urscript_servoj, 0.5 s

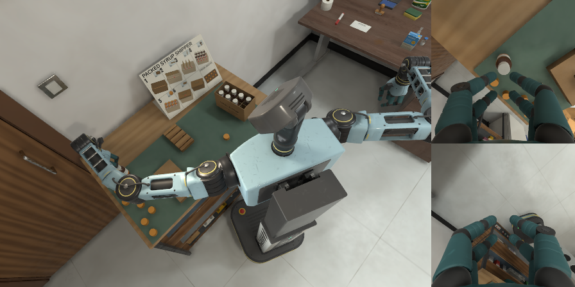R joints 77 125 -88 97 -84 81 -10, 189 -646 170, 0 0 -100, -95 32 0, 20, tips 19 -18 131, 19 18 131, -19 18 131, -19 -18 131. L joints 63 78 -59 55 -97 91 -131, 410 654 164, -1 0 -100, -27 -96 0, 20, tips 19 18 131, 19 -18 131, -19 -18 131, -19 18 131. Torso joints 777. Base. Camera -213 237 1148, 47 -7 -88, -36 -93 -12
servoj([1.3428, 2.1854, -1.5356, 1.6897, -1.4600, 1.4069, -0.1809]) # right
rq_move(209) # right
set_thumb([0.019, -0.018, 0.131]) # right
set_index([0.019, 0.018, 0.131]) # right
set_middle([-0.019, 0.018, 0.131]) # right
set_ring([-0.019, -0.018, 0.131]) # right
servoj([1.1071, 1.3678, -1.0317, 0.9541, -1.6961, 1.5905, -2.2806]) # left
rq_move(210) # left
set_thumb([0.019, 0.018, 0.131]) # left
set_index([0.019, -0.018, 0.131]) # left
set_middle([-0.019, -0.018, 0.131]) # left
set_ring([-0.019, 0.018, 0.131]) # left
set_torso([0.777])
set_base([0.000, 0.000, 0.0000])

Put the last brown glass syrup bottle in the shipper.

servoj([1.3430, 2.1863, -1.5360, 1.6899, -1.4599, 1.4066, -0.1817]) # right
servoj([1.0394, 1.2977, -1.0526, 0.8828, -1.6776, 1.4853, -2.2881]) # left
rq_move(234) # left
set_thumb([0.019, 0.013, 0.131]) # left
set_index([0.019, -0.013, 0.131]) # left
set_middle([-0.019, -0.013, 0.131]) # left
set_ring([-0.019, 0.013, 0.131]) # left
set_base([0.000, 0.000, -0.0002])
